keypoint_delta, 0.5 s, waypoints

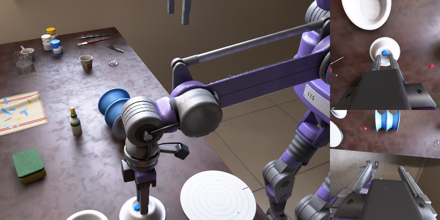R 38 291 817, 0 100 0, -41 0 91, 80. L -46 584 420, -3 100 -1, -28 0 96, 25. Camera 630, 1 60 80, 100 -1 0

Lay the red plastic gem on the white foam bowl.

R500500500500500500500500500 L500486501500500500500500500
